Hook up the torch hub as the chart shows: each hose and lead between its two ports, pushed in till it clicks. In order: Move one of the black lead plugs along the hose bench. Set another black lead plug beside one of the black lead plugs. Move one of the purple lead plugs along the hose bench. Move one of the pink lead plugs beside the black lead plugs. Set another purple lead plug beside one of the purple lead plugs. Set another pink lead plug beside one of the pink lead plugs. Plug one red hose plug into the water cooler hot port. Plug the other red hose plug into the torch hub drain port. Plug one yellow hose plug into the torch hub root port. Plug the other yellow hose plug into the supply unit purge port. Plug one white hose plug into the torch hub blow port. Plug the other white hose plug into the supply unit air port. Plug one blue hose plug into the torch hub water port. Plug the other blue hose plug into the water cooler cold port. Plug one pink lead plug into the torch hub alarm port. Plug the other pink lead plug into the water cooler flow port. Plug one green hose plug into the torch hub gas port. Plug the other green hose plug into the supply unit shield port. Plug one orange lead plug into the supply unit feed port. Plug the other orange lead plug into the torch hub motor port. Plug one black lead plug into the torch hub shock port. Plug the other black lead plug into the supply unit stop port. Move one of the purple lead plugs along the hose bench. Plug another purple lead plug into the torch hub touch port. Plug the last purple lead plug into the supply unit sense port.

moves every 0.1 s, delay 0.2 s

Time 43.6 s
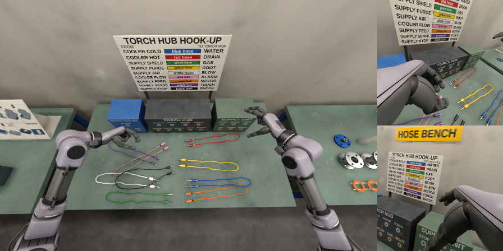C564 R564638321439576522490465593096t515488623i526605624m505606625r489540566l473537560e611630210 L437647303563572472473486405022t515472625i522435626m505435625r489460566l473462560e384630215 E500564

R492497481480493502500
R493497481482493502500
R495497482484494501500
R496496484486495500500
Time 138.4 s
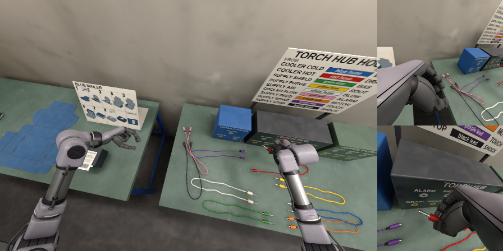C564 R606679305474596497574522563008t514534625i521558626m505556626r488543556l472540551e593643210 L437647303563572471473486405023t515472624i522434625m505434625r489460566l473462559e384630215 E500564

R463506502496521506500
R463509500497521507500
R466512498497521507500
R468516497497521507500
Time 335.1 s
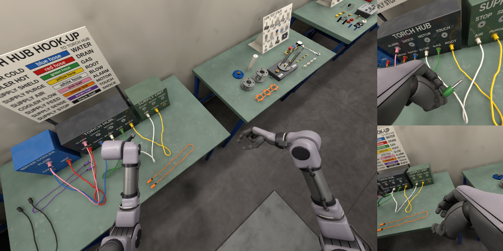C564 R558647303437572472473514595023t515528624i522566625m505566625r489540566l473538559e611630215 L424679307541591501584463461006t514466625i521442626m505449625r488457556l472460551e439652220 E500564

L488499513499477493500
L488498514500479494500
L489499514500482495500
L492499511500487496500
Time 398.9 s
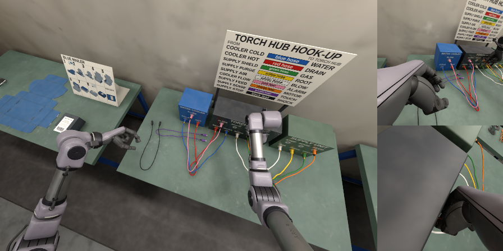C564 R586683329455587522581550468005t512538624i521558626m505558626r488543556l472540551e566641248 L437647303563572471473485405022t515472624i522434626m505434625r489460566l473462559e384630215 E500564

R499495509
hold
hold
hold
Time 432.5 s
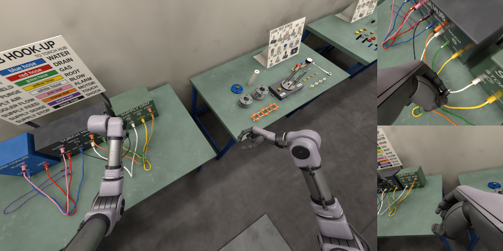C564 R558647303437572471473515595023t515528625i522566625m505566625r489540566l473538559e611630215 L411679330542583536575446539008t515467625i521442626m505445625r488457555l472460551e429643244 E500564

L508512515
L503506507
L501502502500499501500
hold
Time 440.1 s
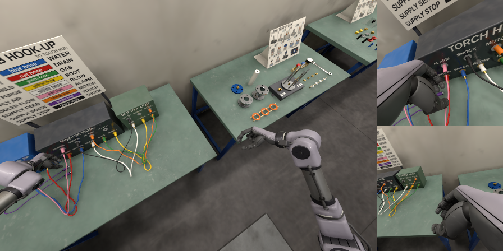C564 R558647303437572471473514595023t515528625i522566625m505566625r489540566l473538559e611630215 L326681284514599498571488431023t515472624i522434626m505435625r489460566l473462560e359588200 E500564

L473544483506506506500
L483544489504505505500
L492536495503503503500
L498525498501502502500
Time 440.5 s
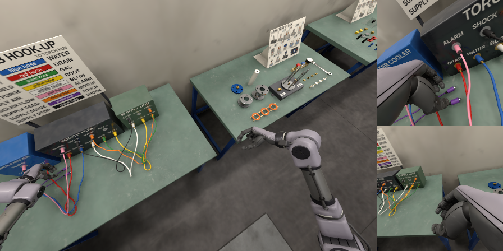C564 R558647303437572471473515595023t515528625i522566625m505566625r489540566l473538559e611630215 L313700276506600505565500424023t515472624i522434626m505435625r489460566l473462560e368610197 E500564

L500513500
hold
hold
hold
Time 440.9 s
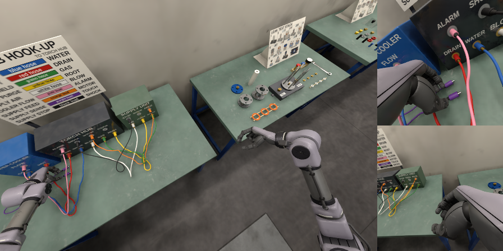C564 R558647303437572471473515595023t515528625i522566625m505566625r489540566l473538559e611630215 L313704276504600505564501423023t515472624i522434626m505435625r489460566l473462560e372617200 E500564

L502507502
L504513504501501500500
L505518505
L504519504500501500500
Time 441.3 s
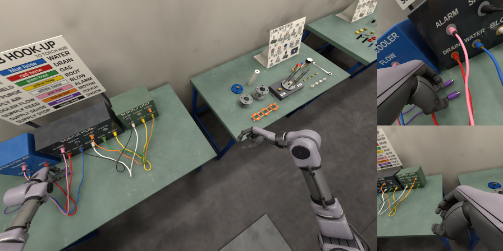C564 R558647303437572471473515595023t515528625i522566625m505566625r489540566l473538559e611630215 L314707276504600506563502423023t515472624i522434626m505435625r489460566l473462560e374619201 E500564

L502515503
L501510501
L500505500
hold
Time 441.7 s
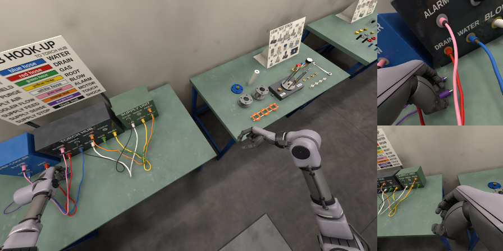C564 R558647303437572471473515595023t515528625i522566625m505566625r489540566l473538559e611630215 L315713278505600506562502422023t515472624i522434626m505435625r489460566l473462560e378624207 E500564

hold
Lt500498500i500502500m500501500
Lt500495500i499506500m500504500
hold
Lt500494500i499506500m500504501
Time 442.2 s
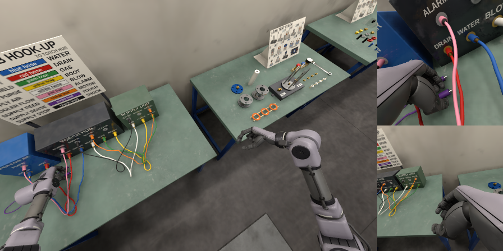C564 R558647303437572471473515595023t515528625i522566625m505566625r489540566l473538559e611630215 L315713278505600506563502422021t515473625i522436626m505436625r489460566l473462560e378624207 E500564

Lt500493499i499506499m500504500
Lt500492499i499506500m500505500
L501502499t500493500i499506500m500505500
Lt500499500i500500499m500505500
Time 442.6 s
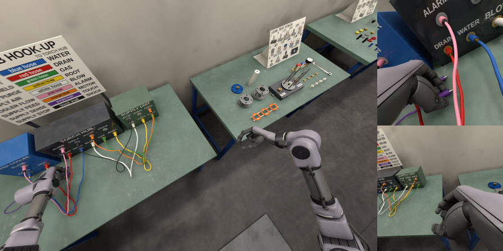C564 R558647303437572471473514595023t515528625i522566625m505566625r489540566l473538559e611630215 L315713278505600506562502422011t515469625i521443626m505441625r489460566l473462560e378624207 E500564

Lt501491497i500505497m500503498
L501501498t502477491i499512495m500509495r500500497l500500498
L501491498t503469486i499516494m500512493
L500478500499499501500t503475490i499514495m500510495r500500497l500500497
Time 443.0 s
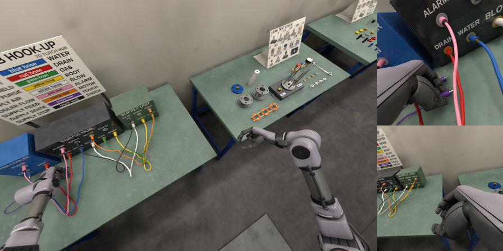C564 R558647303437572471473515595023t515528625i522566625m505566625r489540566l473538559e611630215 L315713278505600506562502422008t515467625i521444625m505443625r489460565l473462559e378624207 E500564

L501461500498498503500t503480493i499512496m500509496r500500497
L505449501497496504500l500500498
L511448501495495505500t503482494i499511496m500508496r500500497l500500498
L516450502495494506500t502483495m500508496r500499497l500500498
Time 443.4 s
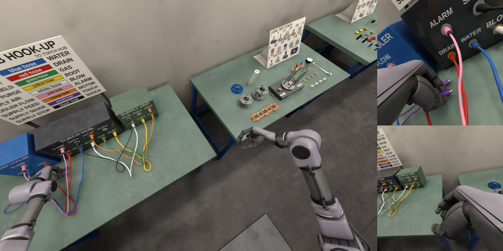C564 R558647303437572471473515595023t515528625i522566625m505566625r489540566l473538559e611630215 L315701277501600504564502423007t515466624i521444626m505443625r489460562l473462556e370613196 E500564

L533464502495496505500t502484495i499510496l500500498
L550484501495498504500m500507496r500499497l500499498
L559504495497501502500r500499498l500499498
L555520486500505499500t503484495i499509497m500507497r500499498l500499498
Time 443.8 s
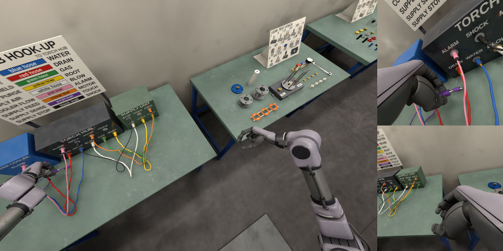C564 R558647303437572471473514595023t515528625i522566625m505566625r489540566l473538559e611630215 L325684278493600496569502428008t514467625i521444626m505443625r488459558l473462554e360589195 E500564

L549529480502509496500r500499499l500499498
L543530480504512494500t503485495i499508497m500506497r500499499
L539531480504514493500l500499499
L537532479504515493500i499509496
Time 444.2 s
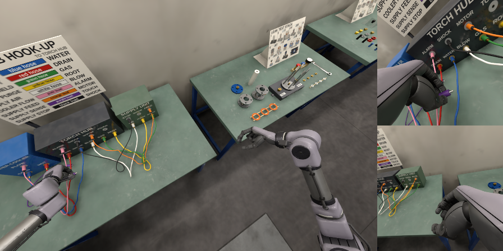C564 R558647303437572471473515595023t515528625i522566625m505566625r489540566l473538559e611630215 L349693271495600499561502421008t515467625i521444626m505443625r488457556l472461551e368603182 E500564

L534531480504513494500
L530530482503510495500
L522527487502506496500t502486495i499508497
L514522492501503497500t502489497i499507498m500504499
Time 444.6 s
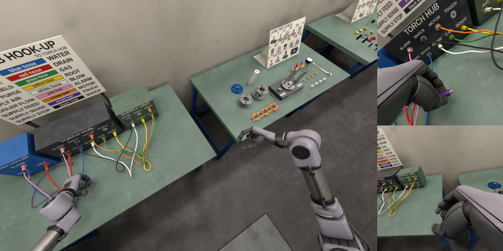C564 R558647303437572471473515595023t515528625i522566625m505566625r489540566l473538559e611630215 L364707263503600504545502411008t515467625i521444625m505443625r488457556l472460551e380614171 E500564

L506513497
L502505499500501500500
Lm500504498
hold
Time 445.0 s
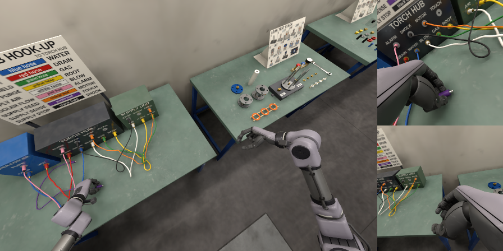C564 R558647303437572471473515595023t515528625i522566625m505566625r489540566l473538559e611630215 L368713261506600505542502409009t515467625i521444626m505443625r488457556l472460551e386620170 E500564

hold
hold
hold
L499500499
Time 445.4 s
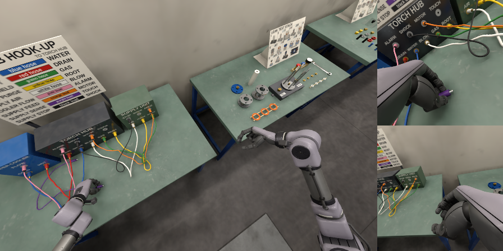C564 R558647303437572471473515595023t515528625i522566625m505566625r489540566l473538559e611630215 L368713261505600505542502409009t515467625i521444626m505443625r488457556l472460551e386620170 E500564

hold
hold
hold
hold
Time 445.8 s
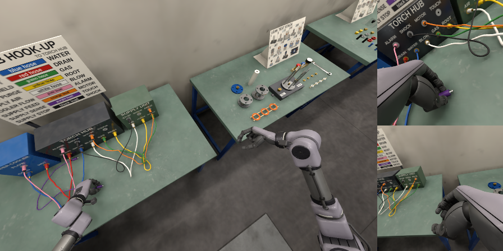C564 R558647303437572471473515595023t515528625i522566625m505566625r489540566l473538559e611630215 L368713261506600505542502409009t515467625i521444626m505443625r488457556l472460551e386620170 E500564

hold
hold
hold
hold
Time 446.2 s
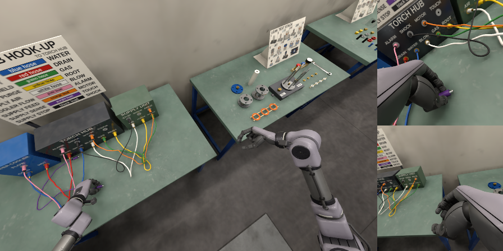C564 R558647303437572471473515595023t515528625i522566625m505566625r489540566l473538559e611630215 L368713261506600505542502409009t515467625i521444626m505443625r488457556l472460551e386620170 E500564

hold
hold
hold
hold
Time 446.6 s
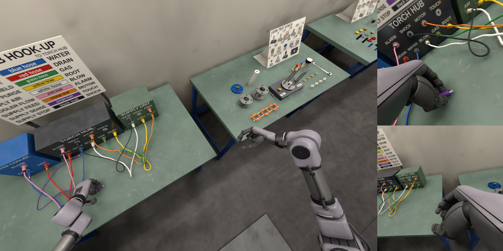C564 R558647303437572471473515595023t515528625i522566625m505566625r489540566l473538559e611630215 L368713261505600505542502409009t515467625i521444626m505443625r488457556l472460551e386620170 E500564

hold
hold
hold
hold
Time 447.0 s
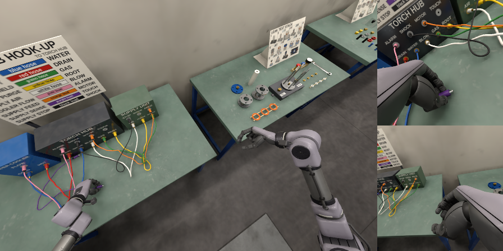C564 R558647303437572471473515595023t515528625i522566625m505566625r489540566l473538559e611630215 L368713261505600505542502409009t515467625i521444626m505443625r488457556l472460551e386620170 E500564

Lt502491498i500505498
Lt501497499i500502499m500501499
Lt500501500i500499500m500499500
hold
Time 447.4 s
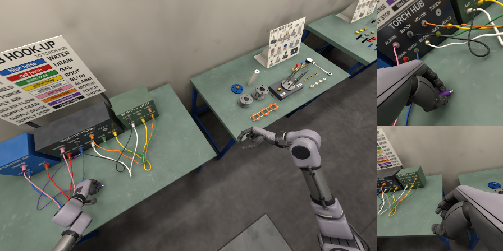C564 R558647303437572471473515595023t515528625i522566625m505566625r489540566l473538559e611630215 L368713261505600505542502409009t515468625i521444626m505443625r488457556l472460551e386620170 E500564

Li500499500m500499500
Lt500501500i500499500m500499500
Lt500503500i500497500m500497500
Lt500506500i501493500m500493500r500501502l500501502
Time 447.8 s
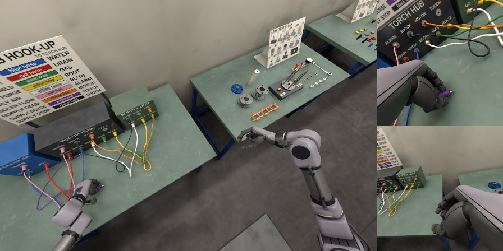C564 R558647303437572471473515595023t515528625i522566625m505566625r489540566l473538559e611630215 L368713261506600505542502409012t515469625i521443626m505441625r488457556l472460551e386620170 E500564

Lt500504500i501492500r500502506l500501504
Lt500501499r500502508l500501504
Lr500502506l500501505
Lt500498500r500501504l500501504
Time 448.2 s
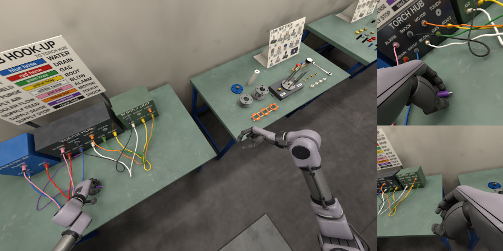C564 R558647303437572471473515595023t515528625i522566625m505566625r489540566l473538559e611630215 L368713261506600505542502409024t515474625i522435626m505435625r489459561l473461554e386620170 E500564

Lr500500503l500501504
Li500501499r500500502
hold
hold
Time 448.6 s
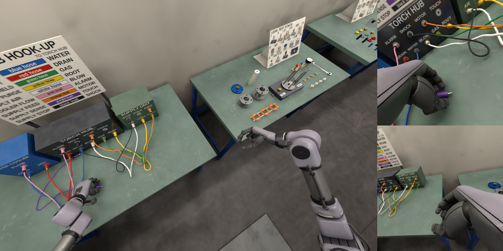C564 R558647303437572471473515595023t515528625i522566625m505566625r489540566l473538559e611630215 L368713261506600505542502409023t515472625i522434626m505434625r489460566l473462559e386620170 E500564

L499498500
L497487501500498500500
L493473501500495500500
L486469501500488499500
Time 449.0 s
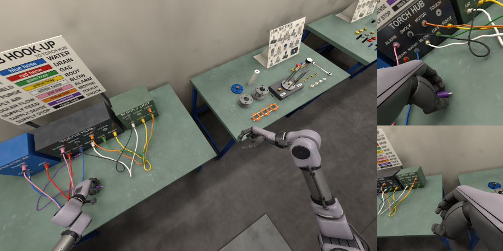C564 R558647303437572471473515595023t515528625i522566625m505566625r489540566l473538559e611630215 L367709261506600505544502410022t515472625i522435625m505434625r489460566l473462559e384618170 E500564

L480472501501483498500
L476480501502479498500
L473486499501478499500
L473492497501478499500
